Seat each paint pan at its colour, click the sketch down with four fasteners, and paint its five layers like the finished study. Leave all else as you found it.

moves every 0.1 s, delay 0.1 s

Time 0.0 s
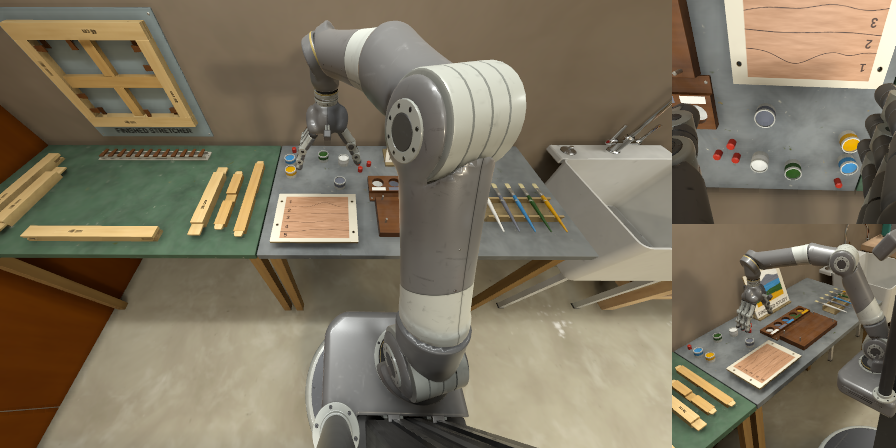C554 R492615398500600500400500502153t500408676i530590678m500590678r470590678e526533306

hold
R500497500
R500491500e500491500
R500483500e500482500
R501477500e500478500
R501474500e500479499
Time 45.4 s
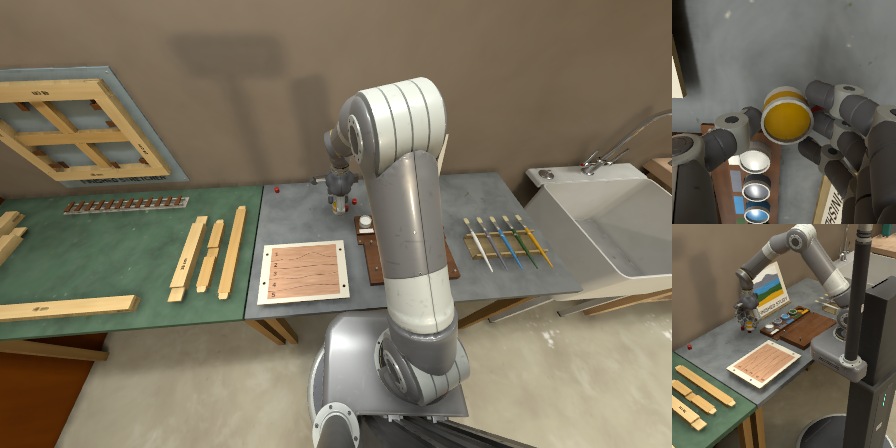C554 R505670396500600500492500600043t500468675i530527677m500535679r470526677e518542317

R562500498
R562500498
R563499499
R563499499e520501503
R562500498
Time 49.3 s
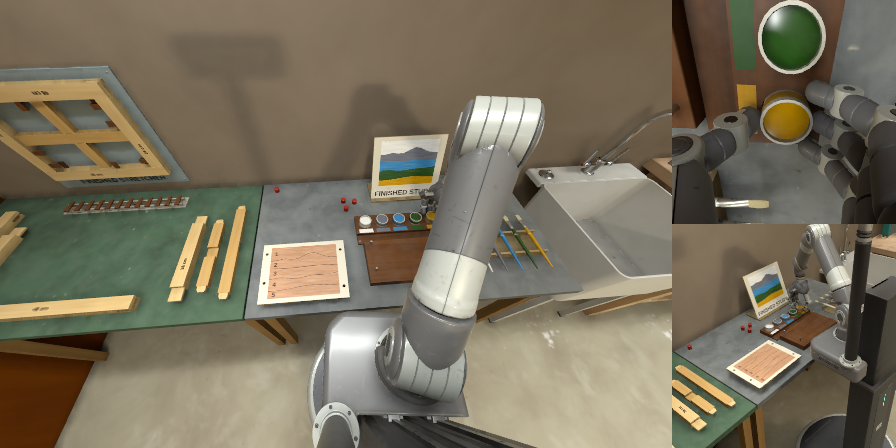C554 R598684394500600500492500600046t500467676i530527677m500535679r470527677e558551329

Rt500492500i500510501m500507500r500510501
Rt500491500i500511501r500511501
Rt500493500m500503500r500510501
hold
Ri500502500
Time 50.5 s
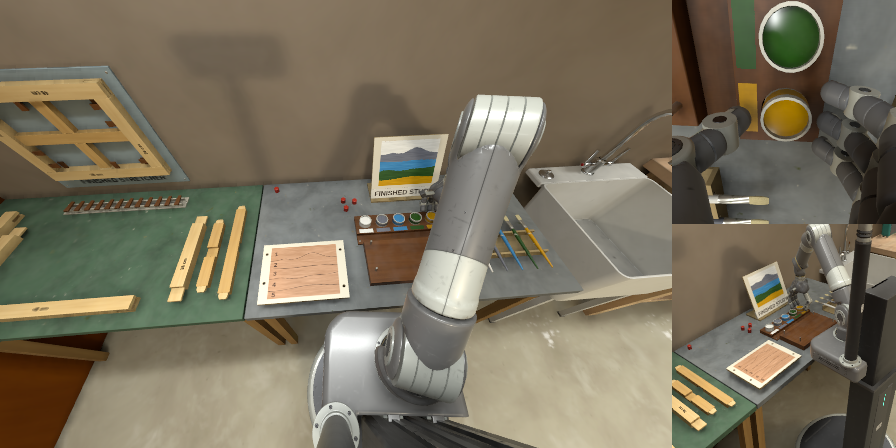C554 R598682394500600500492500600062t500457676i530541678m500542678r470541678e558551329

R501480499500523500500m500487500
R500481501500530500500t500512500i500489500m500488499r500489500
R500483500500534500500t500503499i500499500m500498499r500499500
R499484500500536500500t500503500i500498500m500497500r500498500
R499484500500537500500m500499500
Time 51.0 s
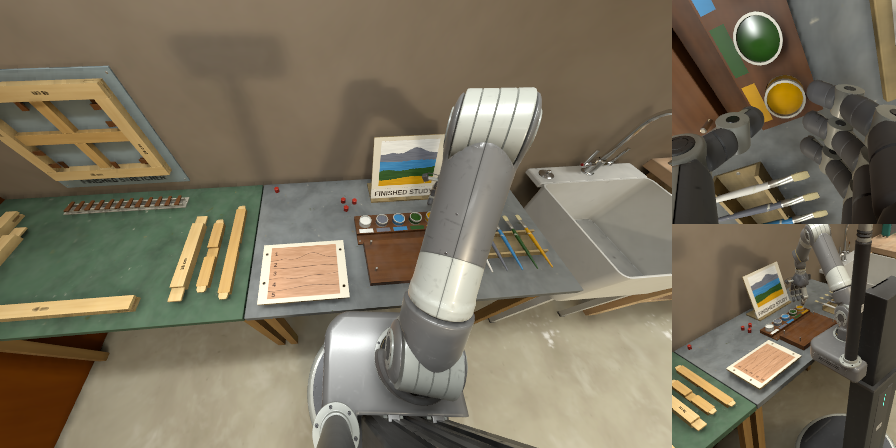C554 R598671394500600500542500591037t500469676i530529678m500529678r470529678e552547326

R500483500500536500500t500505499i500497499m500496499r500497499e484499502
R501484500500536500500t500501500i500499500m500499500r500499500
R500485500500535500500t500503499i500498500m500498500r500498500
R500486500499532501500t500500501m500500501
R500489500499524501500t500502500i500499500m500499500r500499500
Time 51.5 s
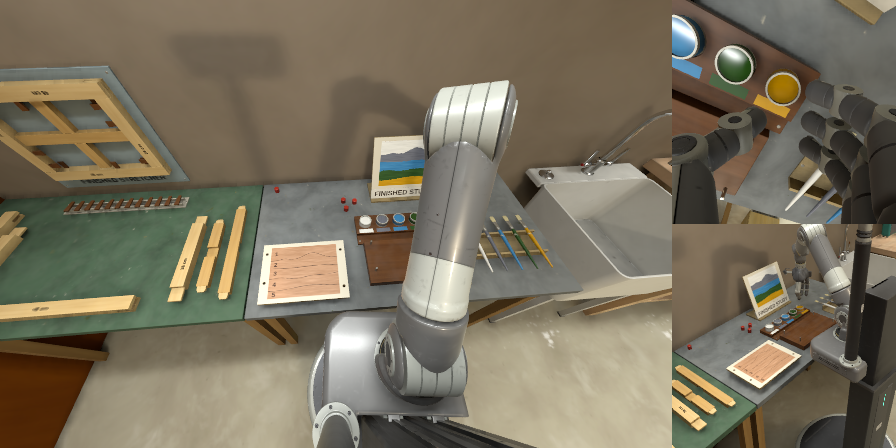C554 R598662394500600500590500544032t500472675i530527678m500526678r470527678e544546326

R500494500500515500500t500499500i500501500m500501500
Rt500500501i500499500m500499500
R500499500500502500500m500500501
Ri500499500m500499500
Rm500500499
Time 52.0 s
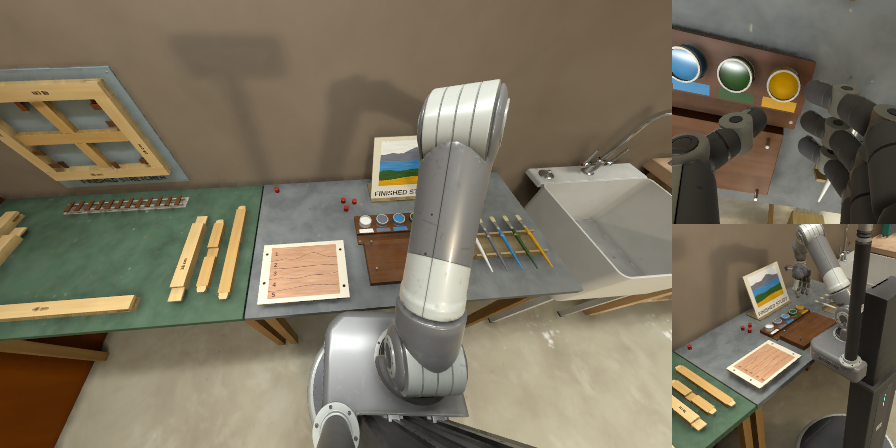C554 R598660394500600500597500524032t500472676i530526678m500526678r470526678e542546326

Rt500500499m500500499
B495500498
B486500496
B475500494
B465500492
B457500490
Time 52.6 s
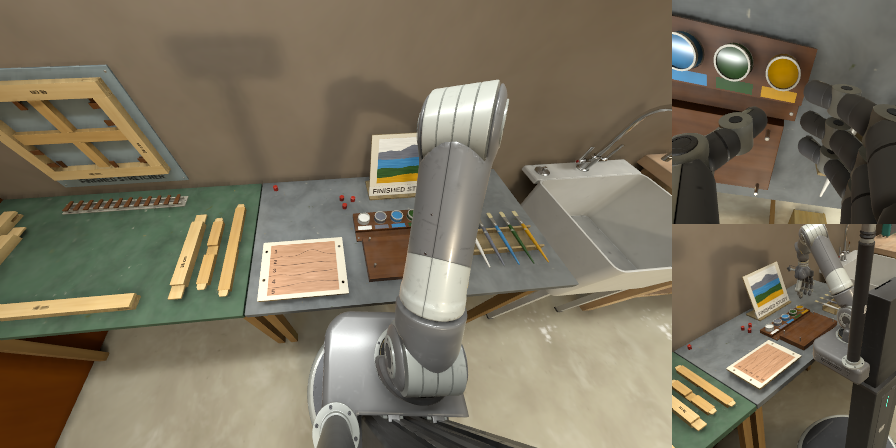C554 R598660394500600500597500525031t500472675i530526678m500526678r470526678e542546326

B449500487
B443501485
B438501483
B435501484
B434501484
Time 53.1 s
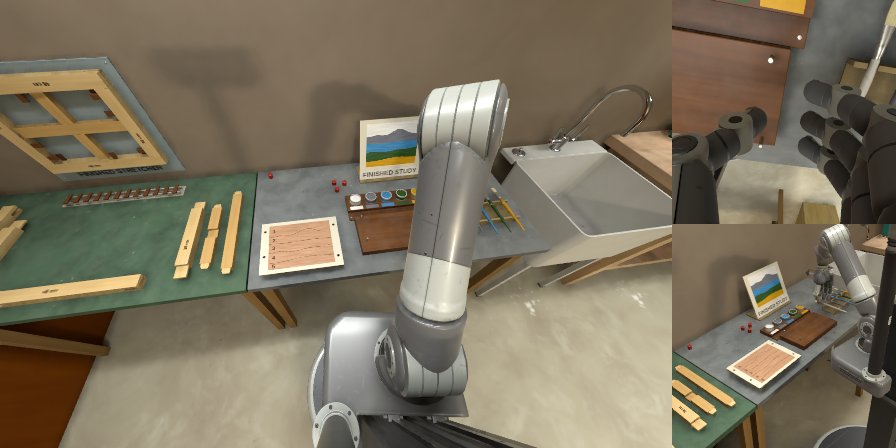C554 R598660394500600500597500525031t500472675i530526678m500526678r470526678e542546326

B433501483
B434501483
B438501483
B443501485
B448501487
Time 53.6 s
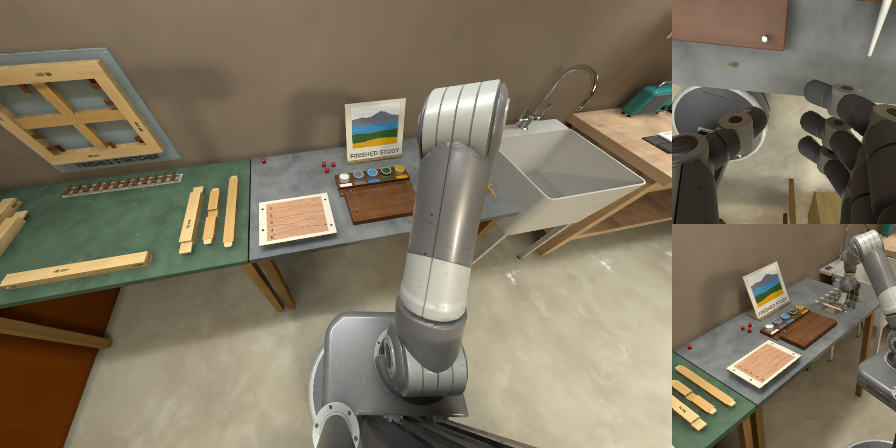C554 R598660394500600500597500525031t500472675i530526678m500526678r470526678e542546327

B456501489
B464500491
B474500494
B484500496
B493500497
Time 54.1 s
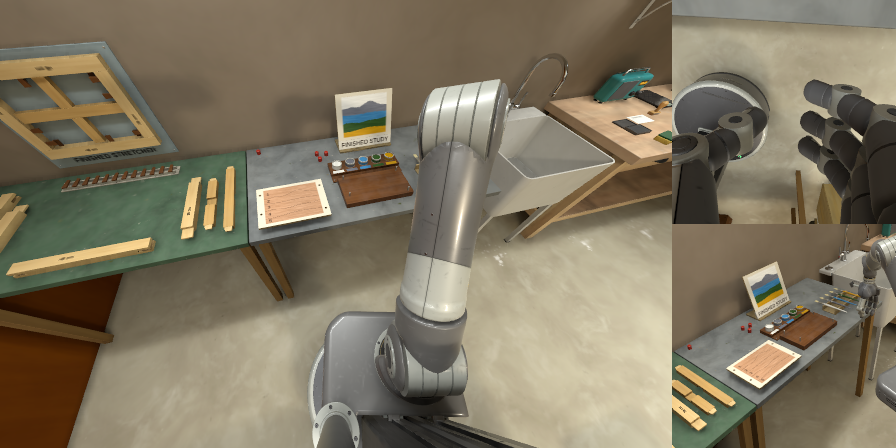C554 R598660394500600500597500525031t500472675i530526678m500526678r470526678e542546327

hold
hold
hold
hold
hold
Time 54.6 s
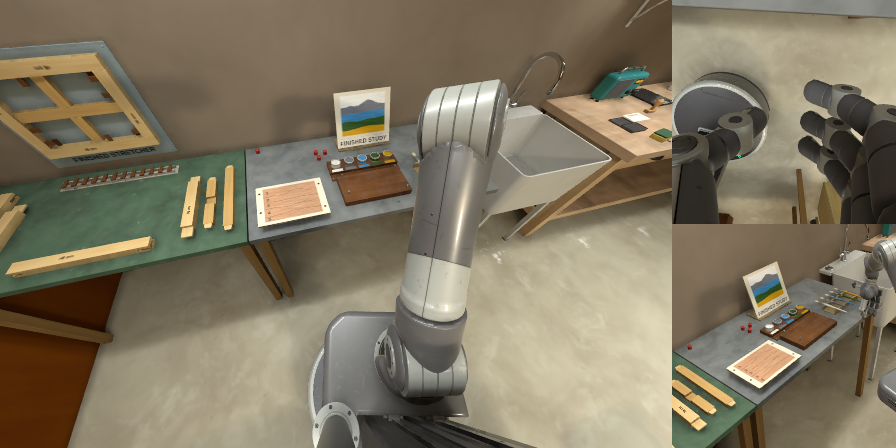C554 R598660394500600500597500525031t500472675i530526678m500526678r470526678e542546326

hold
R501500499500501499500
R502501498
R503501498500502498500
R504501498500502498500
R504501497500503498500
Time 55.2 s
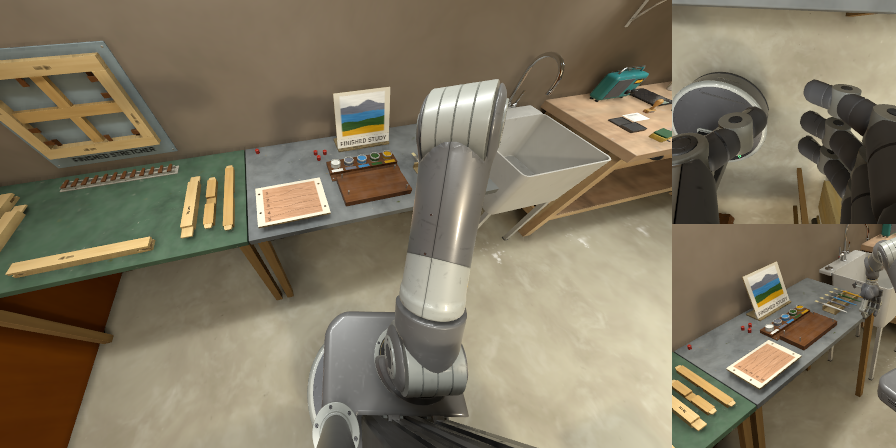C554 R599660393501600500597499523031t500472675i530526678m500526678r470526678e542546326

R505502496501503497500e500497497
R505502496501504496500e500496496
R506502496500504496500e498497497
R506502496500504495500e497498497
R508502495501505495500
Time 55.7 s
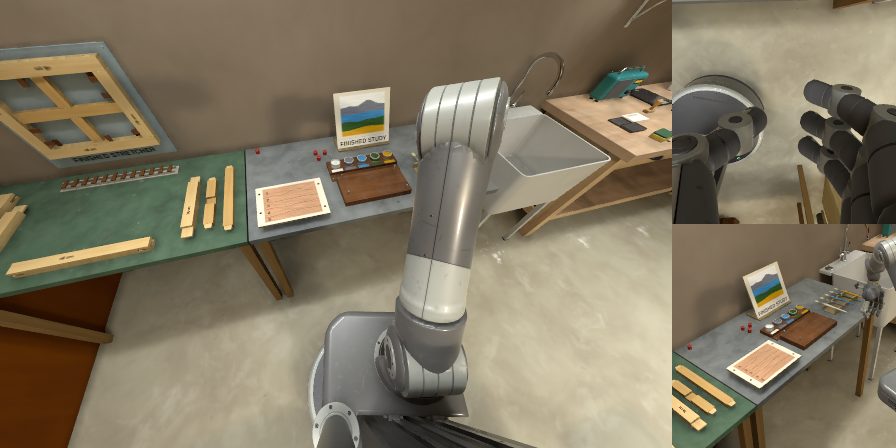C554 R602661391507600501598493516031t500472675i530526678m500526678r470526678e541545325

R508501494502506495500
R509501494502506495500e497496496
R509502494502506494500e498496495
R510502494503506494500e497497495
R509501494503506494500e496497495
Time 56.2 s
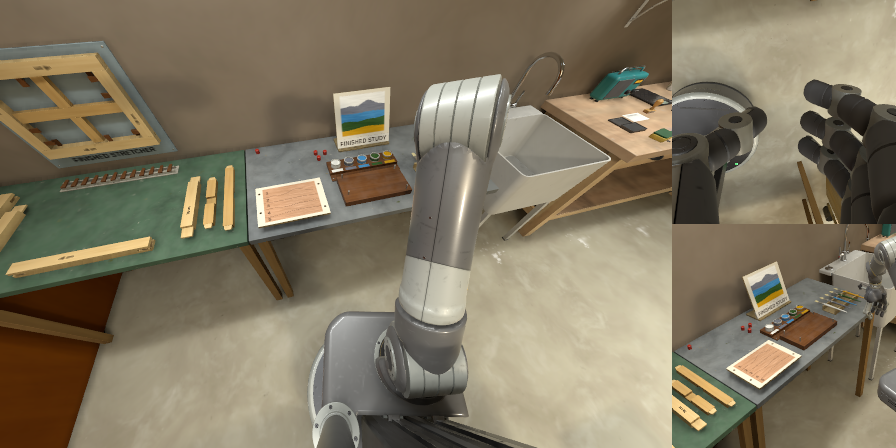C554 R607662388517598502598483505031t500472675i530526678m500526678r470526678e540543323

R509500494503507493500e496496495
R509501494504507493500e496496495
R509501494505507494500e496496495
R509500494506507494500e496496494
R508500494506507494500e495496494
